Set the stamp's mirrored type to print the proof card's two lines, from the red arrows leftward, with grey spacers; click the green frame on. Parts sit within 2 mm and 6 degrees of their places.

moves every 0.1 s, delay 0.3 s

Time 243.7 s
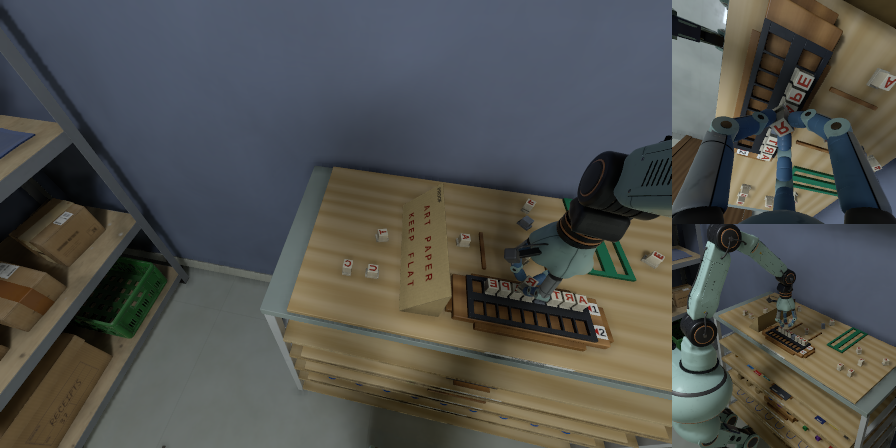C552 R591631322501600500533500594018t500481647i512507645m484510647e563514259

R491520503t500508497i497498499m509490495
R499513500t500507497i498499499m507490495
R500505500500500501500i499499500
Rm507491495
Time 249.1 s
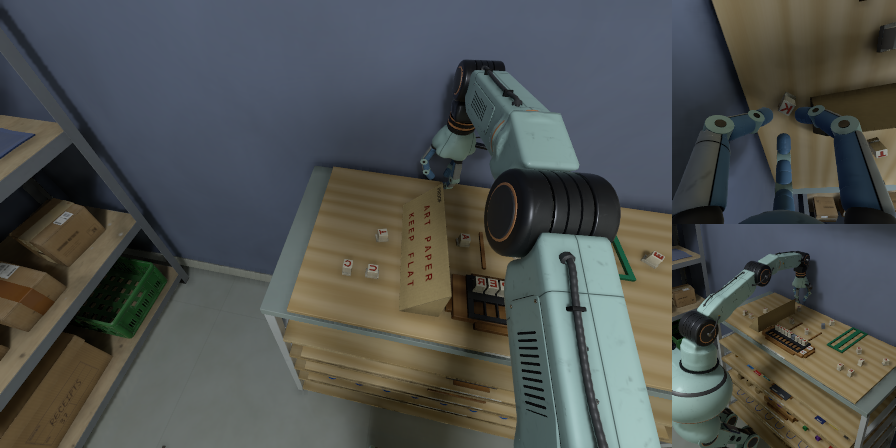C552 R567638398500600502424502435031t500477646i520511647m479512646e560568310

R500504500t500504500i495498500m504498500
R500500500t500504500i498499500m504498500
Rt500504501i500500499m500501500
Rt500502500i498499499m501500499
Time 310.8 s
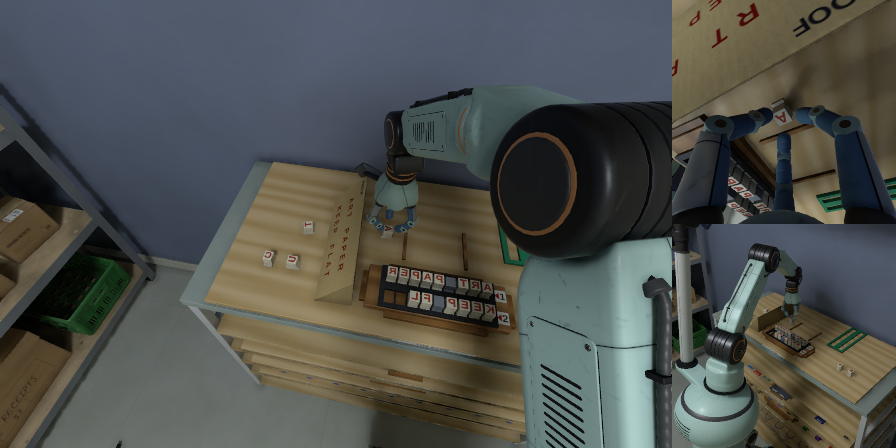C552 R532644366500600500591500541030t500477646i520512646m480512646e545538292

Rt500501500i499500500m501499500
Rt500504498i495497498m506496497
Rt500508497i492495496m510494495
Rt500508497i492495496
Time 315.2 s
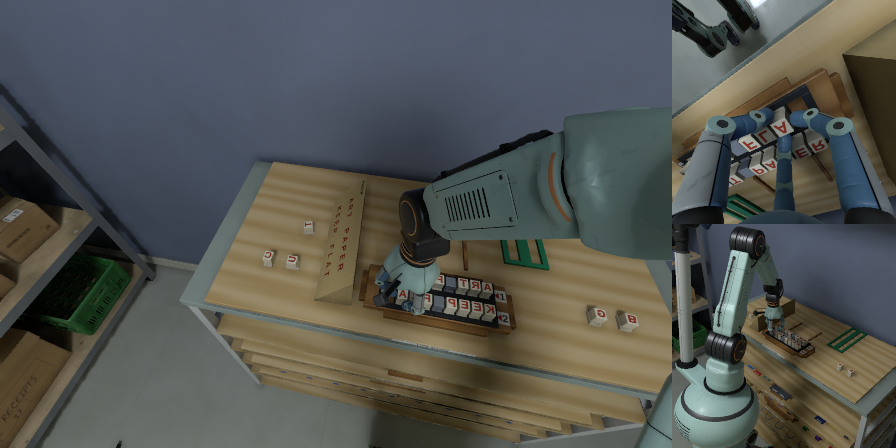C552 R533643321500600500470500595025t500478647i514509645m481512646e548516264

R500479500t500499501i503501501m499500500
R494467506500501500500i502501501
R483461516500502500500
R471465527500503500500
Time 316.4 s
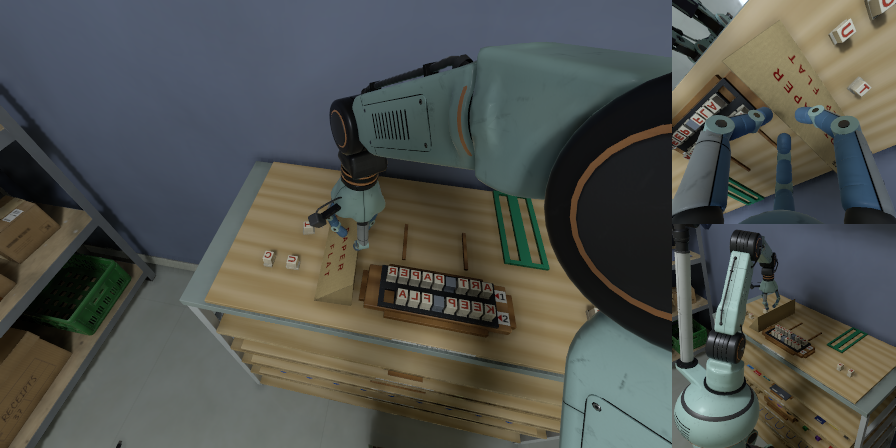C552 R507624345500600499481501598031t500476647i520511647m480512647e538523274

R470520529500503501500
R480522520
R489521510
R496515504
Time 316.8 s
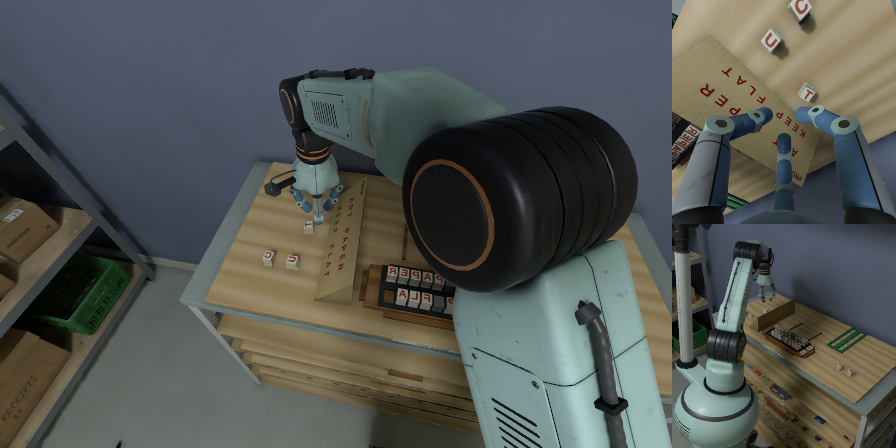C552 R489627362500600499489501599031t500476647i520511647m480512647e526539288

R499507501
R500502500501501500500
hold
hold
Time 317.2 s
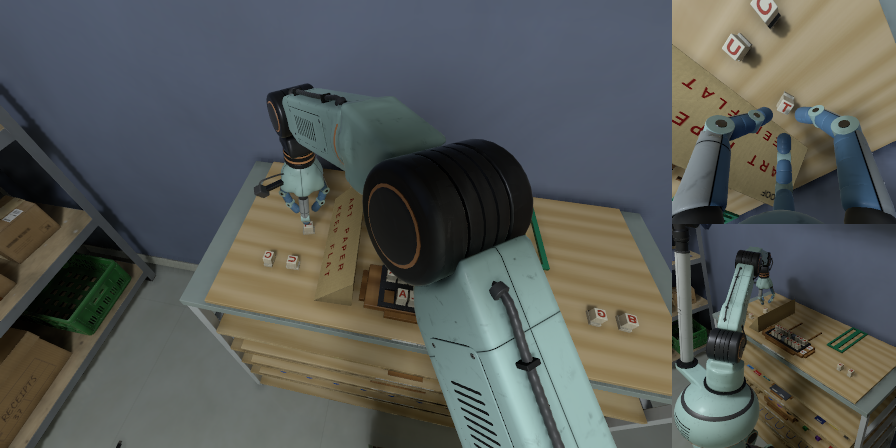C552 R483635368500600499490501600031t500476647i520511647m480512647e522548294

R501515500500499500500
R502529500
R502530500500499500500
R501522500t500506500i495498500m504497500
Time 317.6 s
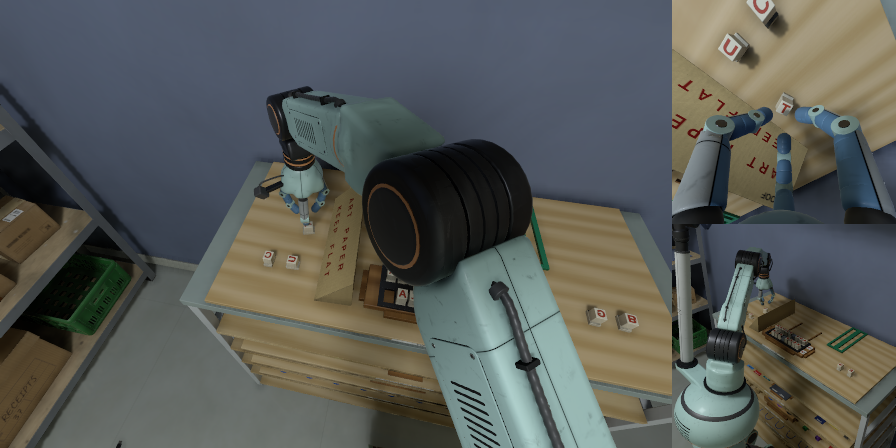C552 R483636368500600500491500600031t500476647i520511647m480512647e522548294

R500513499
R500505500t500506500i495498500m504497500
Rt500501499i499499499m501500499
Rt500503498i495497497m505498497
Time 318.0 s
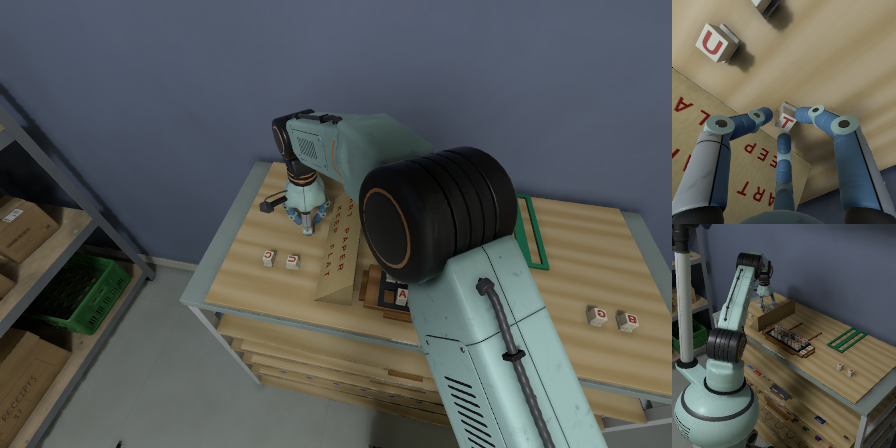C552 R483647368500600500490500599030t500477647i520511647m480512647e521552296

Rt500506497i491495495m509495495
Rt500507497i489494495m511494495
hold
R500499500m511496496
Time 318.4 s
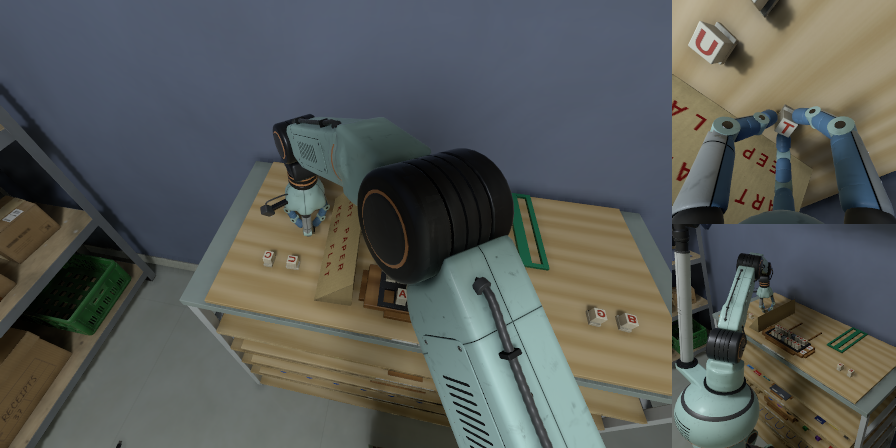C552 R483648368500600500490500599022t500483646i517509646m482510646e521552296

hold
hold
hold
R500484500500501500500
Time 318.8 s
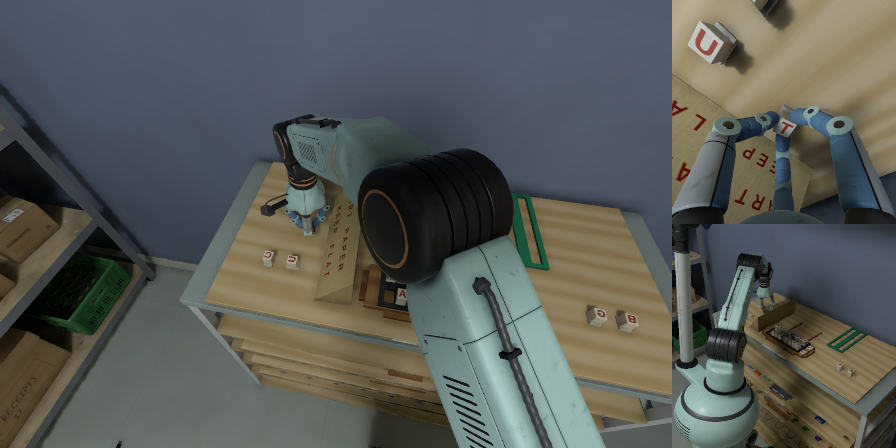C552 R483648368500600500490500599018t500485645i516507646m483508646e521552296

R501466499500504500500
R506449494500516500500
R512443487500530500500
R524454474500540500500
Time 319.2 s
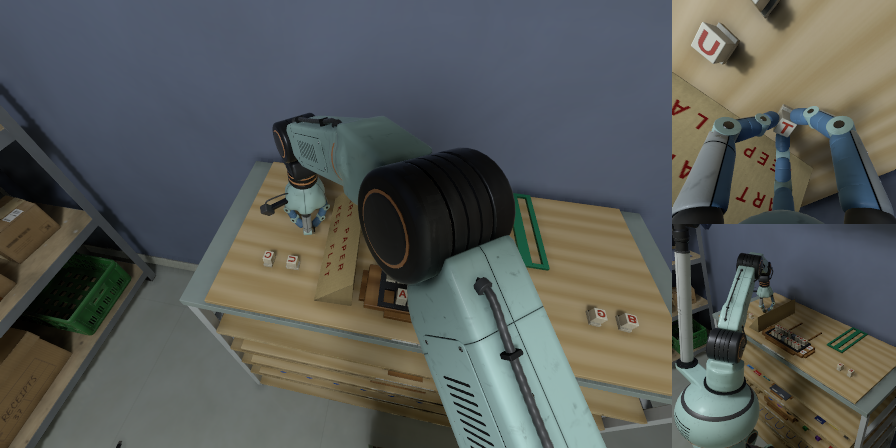C552 R483648367500600500490500599018t500485645i517507646m483508646e521551296

R536471462499546500500
R544487455499549501500i489497495m511497495
R547496451499551501500
R548500449499552500500i488498495
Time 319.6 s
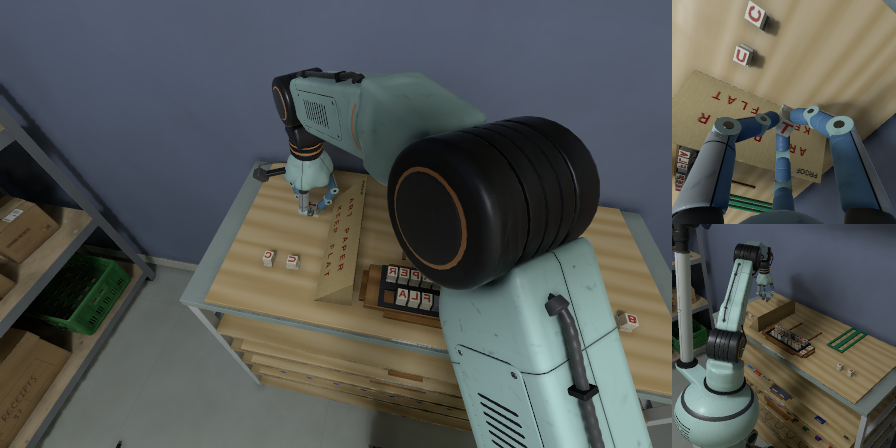C552 R489624362500600501529499596018t500486645i517507646m483508646e527537287

R546502451499550500500
R545508453499548500500
R541517457499545500500
R528530471499532500500
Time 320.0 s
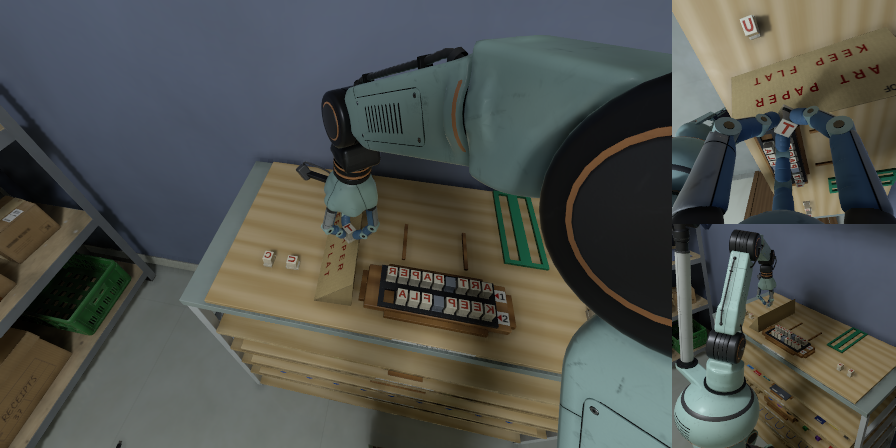C552 R509621341499600501587500549018t500486645i517507646m483508646e540519269

R515539485499519500500
R505537495499509499500
R501527499m512497495
R500514499
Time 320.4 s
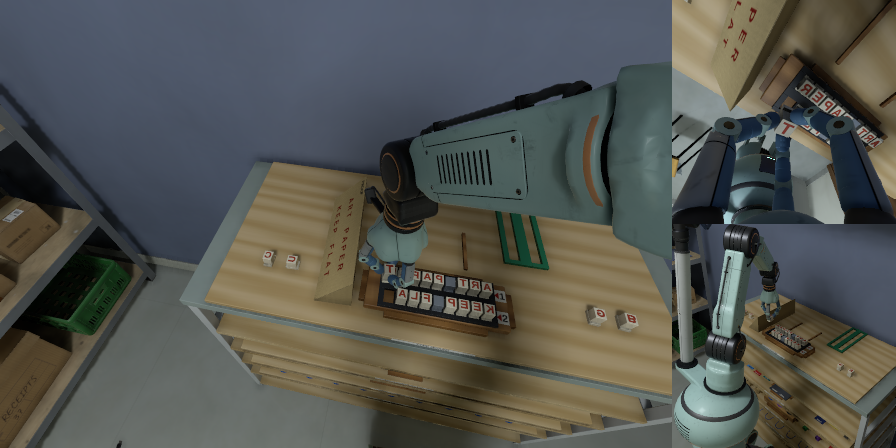C552 R525628324499600501599501489018t500486645i516507646m483508646e548513258

R500504500500500500500
hold
hold
R500500500
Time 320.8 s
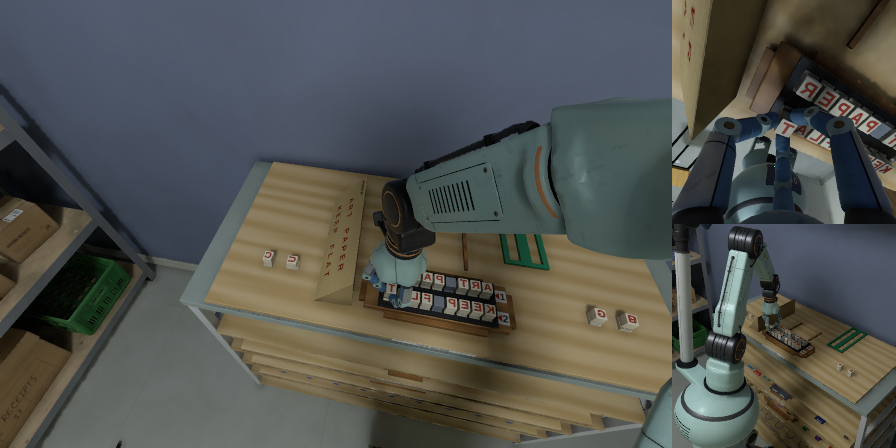C552 R527640322500600500598500481018t500486645i516507646m483508646e547516263

Ri488498495
Rm512498495
R501502500500500498500t500503499
R501503500
R501505500
R500506500
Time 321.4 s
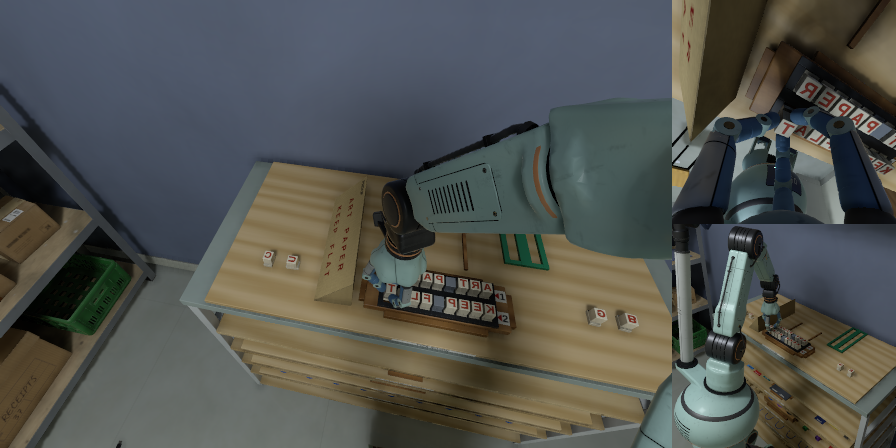C552 R527640322500600500598500481017t500486645i516508646m483508646e547516264

R500506500
R500505499
R500503499
R500501500
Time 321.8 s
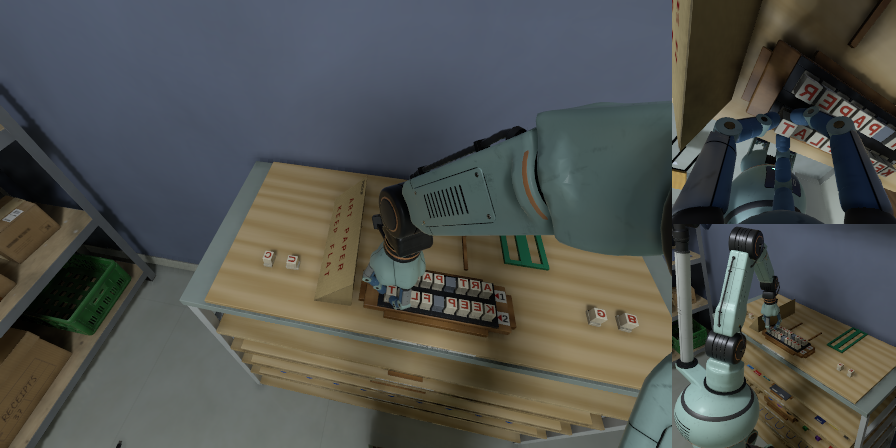C552 R527642322501600500598499481018t500486645i516508646m483508646e546516265

hold
hold
Rt500502499i490498496m510498496
Rt500501500i496499499m504499499
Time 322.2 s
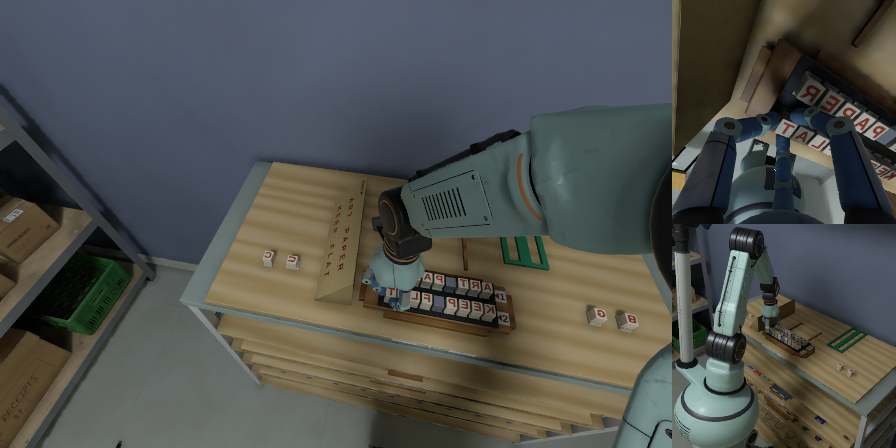C552 R527644322501600500598499481018t500486645i516508646m483508646e546517266

Rt500499500i501500500m499500500
Rt500497500i502502500m497502500
Rt500496500i503502500m497502500
hold
Rt500496500
Rt500496501i501501500m500501500
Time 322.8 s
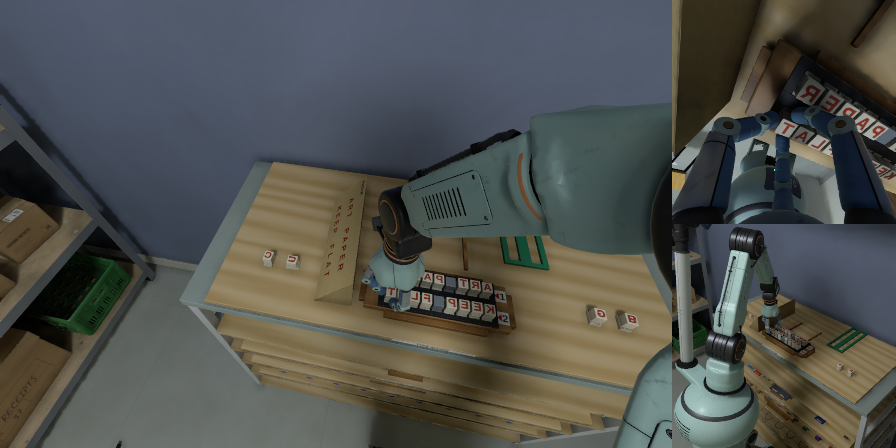C552 R527643322501600500598499481022t500484645i518508646m481509646e546517266

R500499500t500493501i503503500m497503500
R502488501t500482501i514509500m487509500
R505477503500501500500t500471501i523515501m477514501
R521477512500504500500t500464500i531519500m469518500
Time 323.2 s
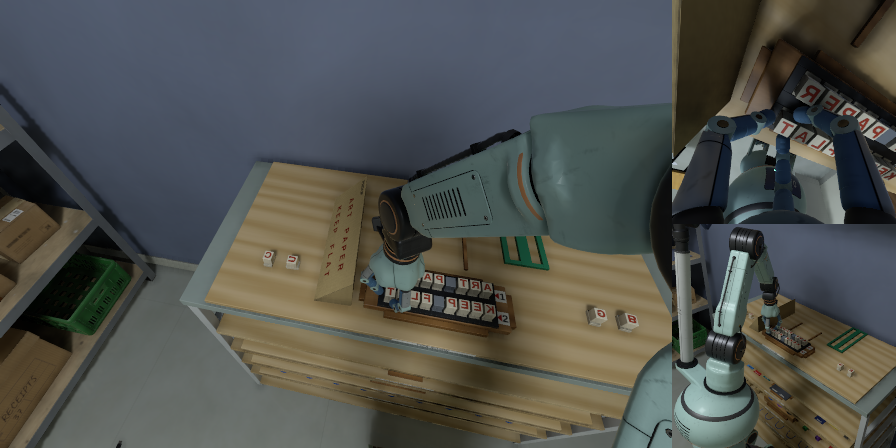C552 R527644322501600500598499481028t500479646i520510646m480510646e546517266

R539484524500508500500t500461500i534520500m466520500
R550492531499514500500t500468500i529517499m471517499
R554496533499520500500
R555498533500523500500t500491499
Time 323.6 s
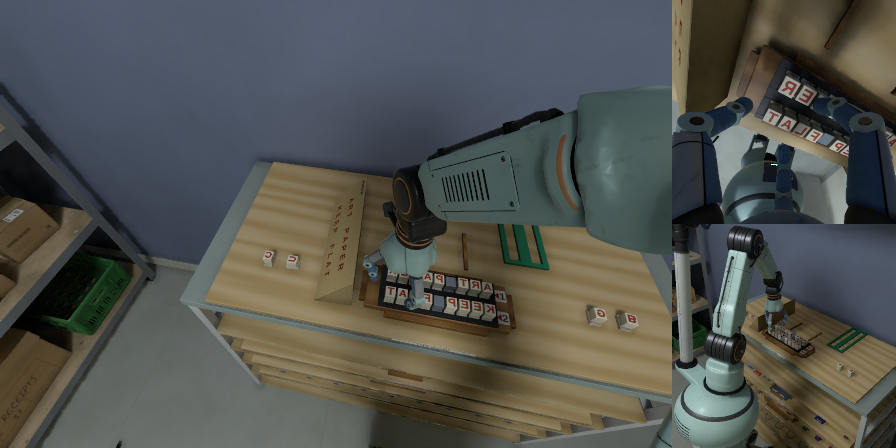C552 R534635326501600500597499477089t500446647i545526648m455525648e548515263

R555500533501525500500
R555501534501525499500m499501500
R554500534501524499500t500501500
R554500533501524499500t500501500
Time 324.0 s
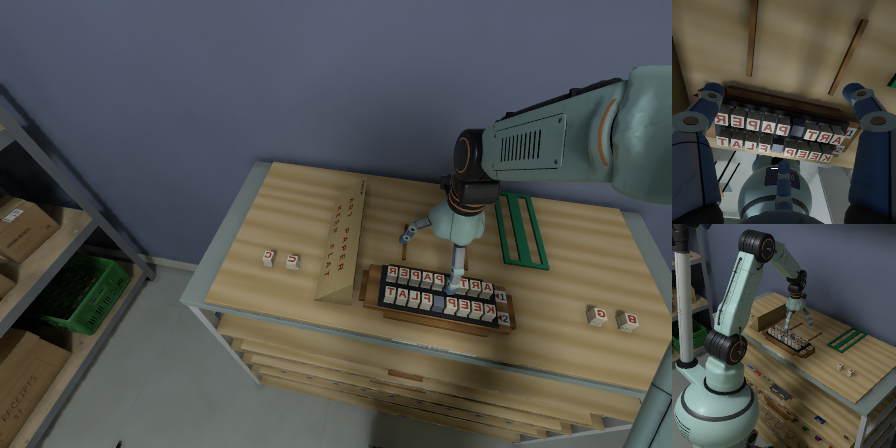C552 R557634340500600499586499449142t500420647i568539647m432539647e555518269

R555501533501524499500
R554502533500524500500
R552504533500522500500
R545508528501516499500
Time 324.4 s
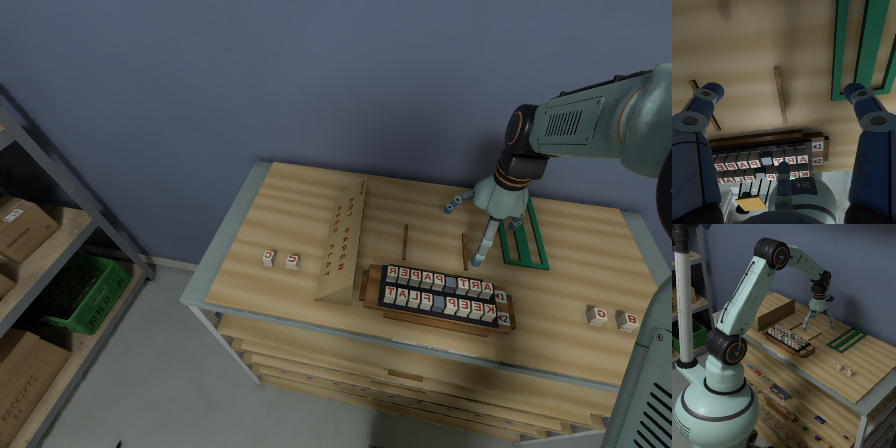C552 R580634355500600499562500421142t500420647i568539647m431540647e563526279

R538512523501511499500
R526514516501506499500
R515515510
R506510504
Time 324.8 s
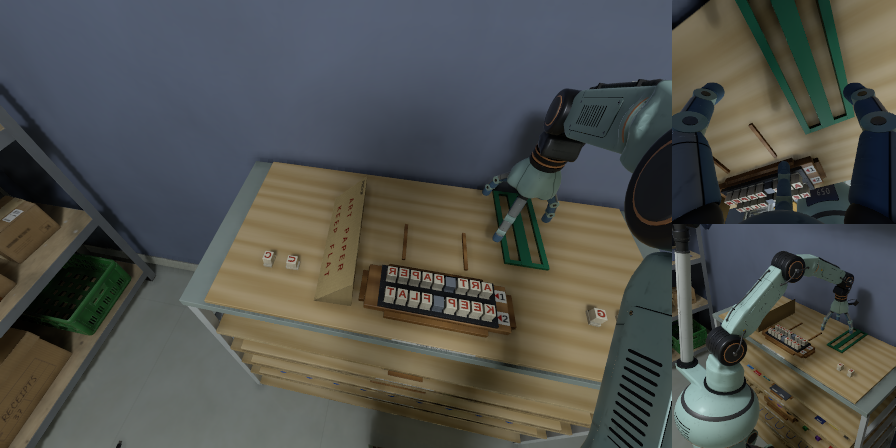C552 R601636368500600499537499407142t500421647i569540647m431540647e573540290

R501504501
hold
hold
hold
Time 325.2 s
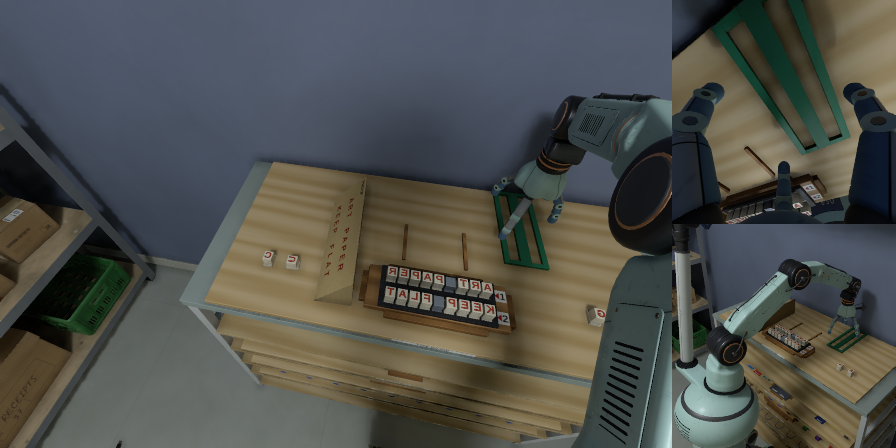C552 R607641371500600500534500406142t500421647i569540647m431540647e578548295

hold
R504510502500501500500
R508520504
R506523504500501500500
R503518502500501500500
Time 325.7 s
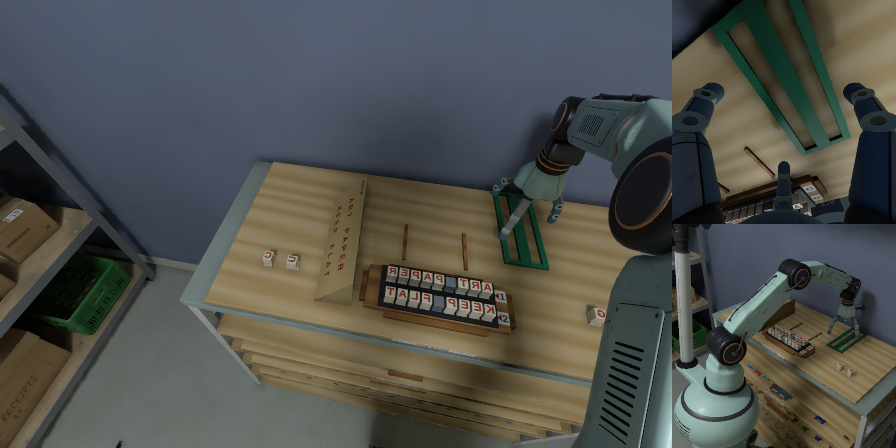C552 R607641371500600500534500406142t500421647i569540647m431540647e578548295

R500510500
hold
R500500500
hold
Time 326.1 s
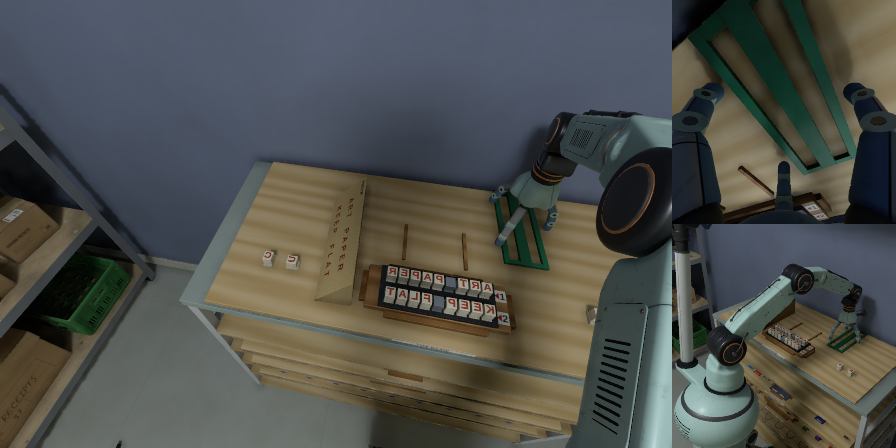C552 R609650373500600500532500405142t500421647i569540647m431540647e580553298

R500501500
R500503500
R500504500
R500505500
R499506500
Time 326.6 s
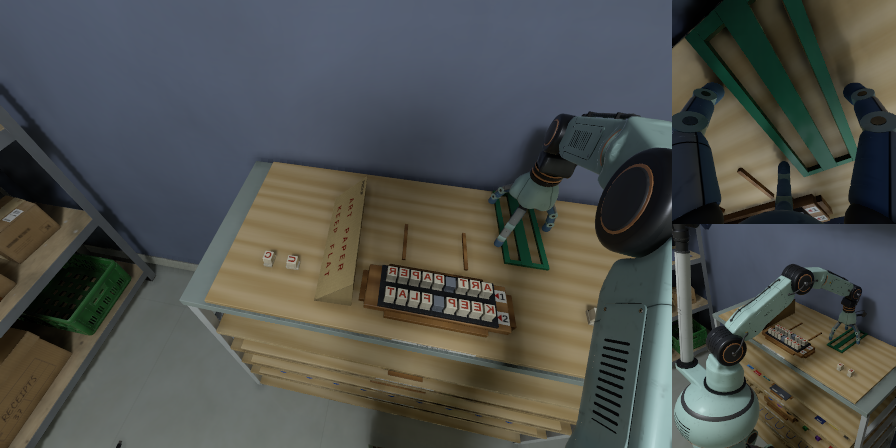C552 R609651373500600500532500405142t500421647i569540647m431540647e580553298

hold
R500500500
hold
Rt500499500
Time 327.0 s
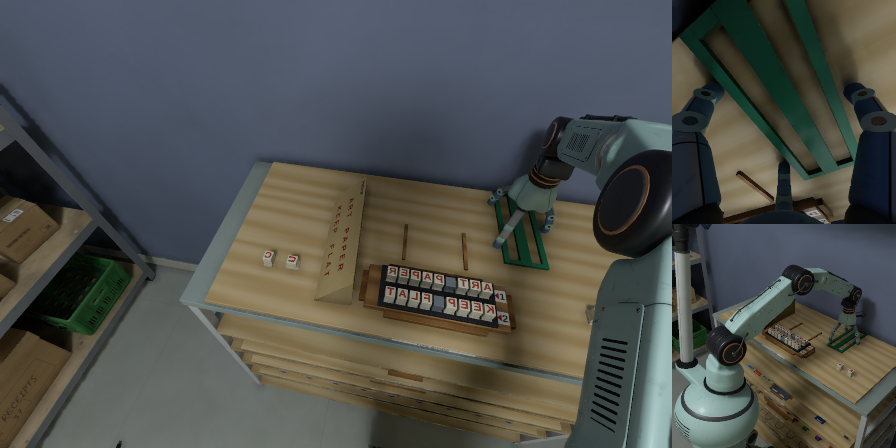C552 R609652373500600500532500405142t500421647i569540646m431540647e580554299

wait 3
Rt500512500i489494500m510494500
hold
Rt500511500m510494500
Rt500501501i498498502m503498502
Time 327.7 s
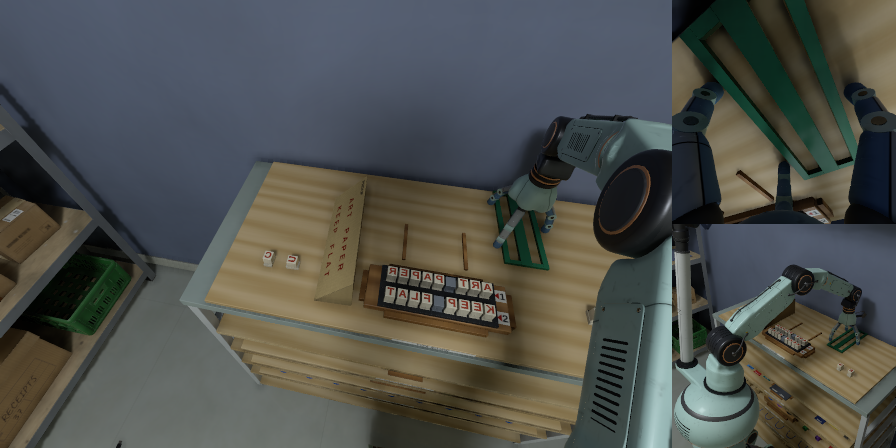C552 R609652373500600500532500405142t500420647i569540646m431540647e580554298

Rt500505503i489492504m511494504
Rt500512503i479486504m519490504
Rt500514503i477485503m522489504
Rt500516501i476485501m523488502
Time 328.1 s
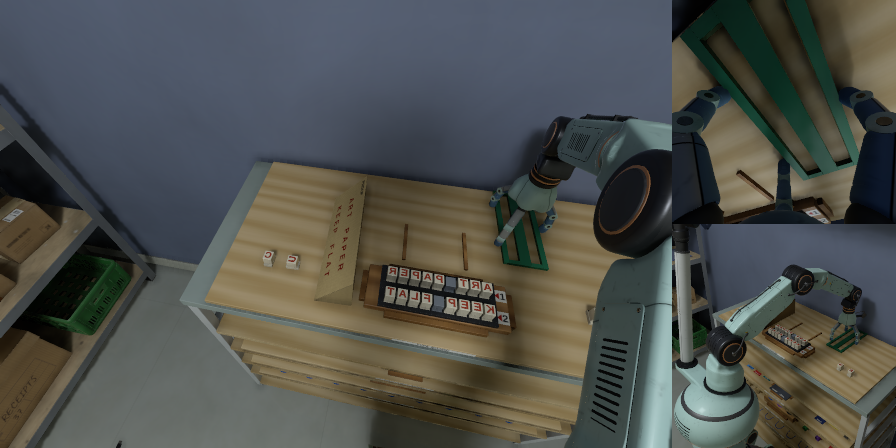C552 R609652373500600500532500405129t500428646i563537646m437536646e580554298

R500502501i476485501m523489502
Ri476484501
Ri477484501m523491501
Rt500510502i481486502m518494502
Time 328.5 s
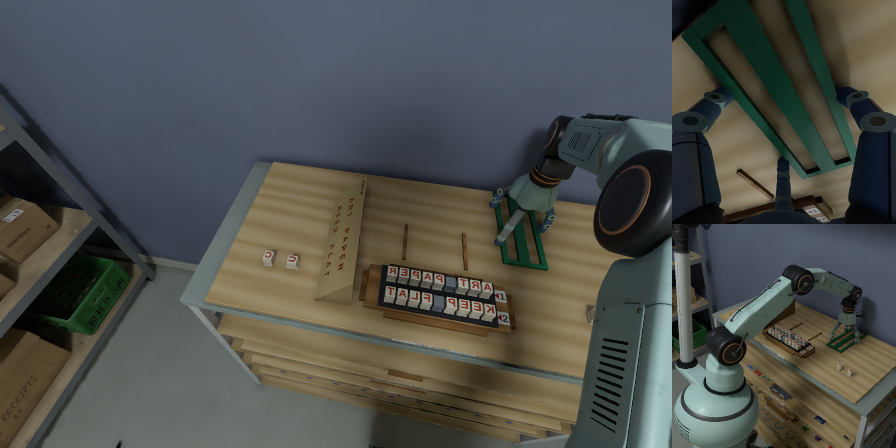C552 R609651373500600499532499405125t500430648i561536647m439534648e580554299

Rt500508501i484487502m515496501
Rt500506501i486488502m512498501
Rt500506501i487489502m511499501
R500493500501498499500t500505501i488490502m510500501
R498477499501496499500i487492502m509495502
R493466494501484500500t500504500i488494502m506497501
R485464488500466500500i488494502
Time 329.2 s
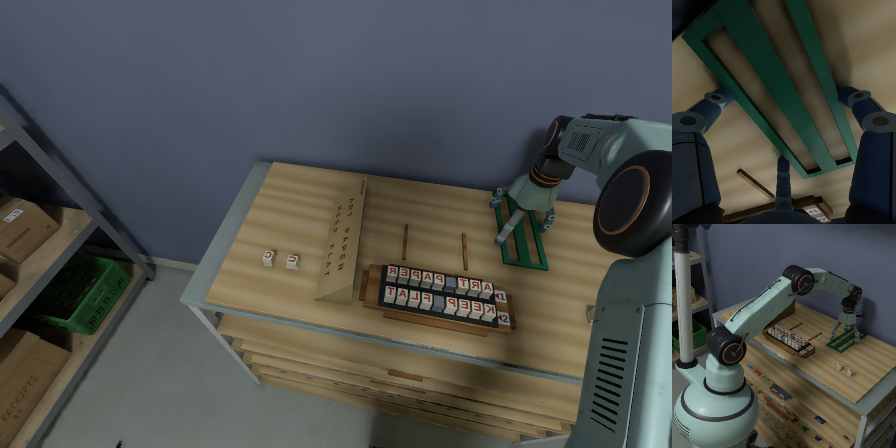C552 R609652373499600499532499405125t500430648i562537647m440534647e580554299

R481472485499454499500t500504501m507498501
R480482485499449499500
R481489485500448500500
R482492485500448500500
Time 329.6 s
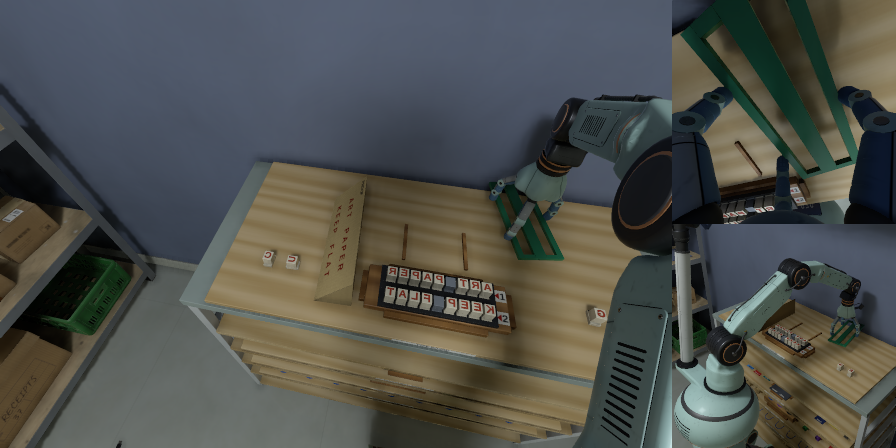C552 R606640370500600500556500417124t500430647i563536646m440532648e577545294

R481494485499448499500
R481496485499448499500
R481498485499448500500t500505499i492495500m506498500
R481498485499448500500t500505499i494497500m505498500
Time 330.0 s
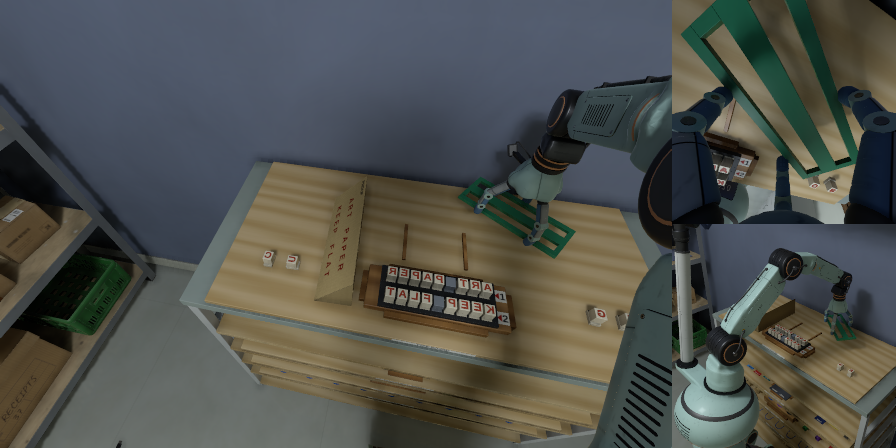C552 R598634363500600500598500481124t500430648i563536646m440532648e572536287

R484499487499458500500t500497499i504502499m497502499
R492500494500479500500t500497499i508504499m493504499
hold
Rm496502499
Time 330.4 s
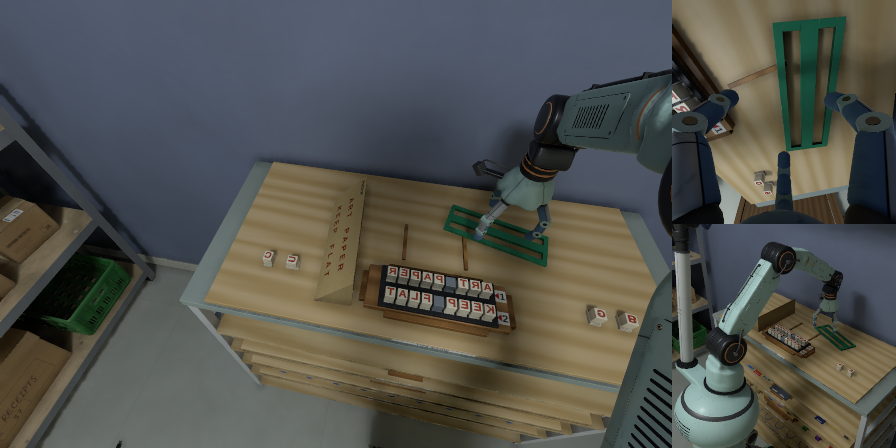C552 R589632357501600500583499556104t500437648i550529648m449529648e568529282

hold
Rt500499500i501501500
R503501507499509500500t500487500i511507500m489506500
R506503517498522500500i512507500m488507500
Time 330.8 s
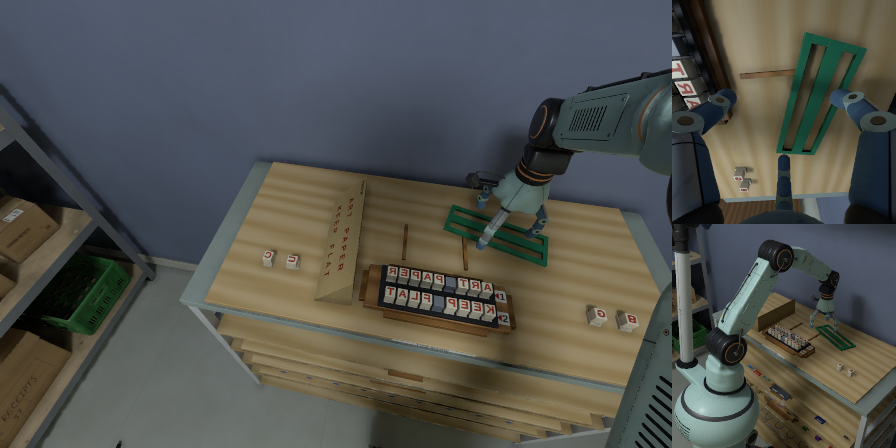C552 R587632355501600500571499570116t500434647i557532647m443533647e567528280

R508508521497533500500
R507512519497538500500
R505516513498535501500t500499500
R503519508498529501500
